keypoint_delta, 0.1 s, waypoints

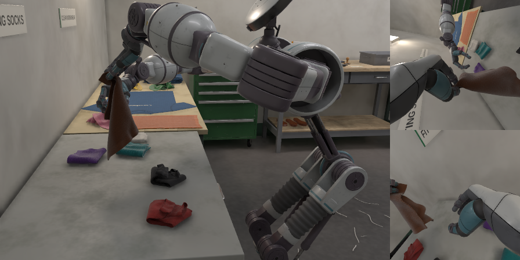R -304 344 1384, 25 53 -81, -95 0 -30, 39, tips 21 28 153, 30 88 155, 6 88 155. L -268 186 1181, -69 72 2, -2 0 -100, 3, tips 23 -47 152, 30 -71 154, 6 -70 153. Base. Camera 1394, 0 30 95, 100 -1 0

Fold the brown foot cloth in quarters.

R499499499506503504497503500t500500500i500500500m500500499 L507505489483483528487483519t501480492i500515494m501504498
